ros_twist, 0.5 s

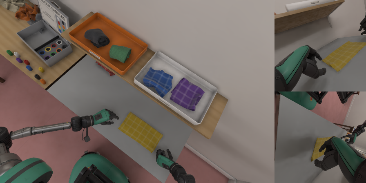R 492 -196 66, 73 23 -64, -56 73 -38, 18, tips 15 24 124, 15 70 125, 6 44 74, -10 41 66, -21 39 59. L 460 148 64, 39 -48 -79, -78 29 -56, 18, tips 15 -24 125, 15 -70 126, 6 -43 74, -10 -40 66, -21 -39 59. Base. Camera 322 3 978, 38 15 -91, 58 -81 11

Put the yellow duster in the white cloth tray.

right_twist: {linear: {x: 0.027, y: 0.082, z: 0.004}, angular: {x: -0.03, y: 0.37, z: -0.38}}
right_gripper: {position: 0.044}
right_thumb: {thumb_x: 0.000, thumb_y: -0.028, thumb_z: 0.000}
right_index: {index_x: 0.000, index_y: 0.029, index_z: 0.000}
right_middle: {middle_x: 0.000, middle_y: 0.000, middle_z: 0.000}
right_ring: {ring_x: 0.000, ring_y: 0.000, ring_z: 0.000}
right_little: {little_x: 0.000, little_y: 0.000, little_z: 0.000}
left_twist: {linear: {x: 0.000, y: 0.000, z: 0.000}, angular: {x: 0.00, y: 0.00, z: 0.00}}
left_gripper: {position: 0.018}
left_thumb: {thumb_x: 0.000, thumb_y: 0.000, thumb_z: 0.000}
left_index: {index_x: 0.000, index_y: 0.000, index_z: 0.000}
left_middle: {middle_x: 0.000, middle_y: 0.000, middle_z: 0.000}
left_ring: {ring_x: 0.000, ring_y: 0.000, ring_z: 0.000}
left_little: {little_x: 0.000, little_y: 0.000, little_z: 0.000}
cmd_vel: {linear: {x: 0.000, y: 0.000}, angular: {z: 0.000}}
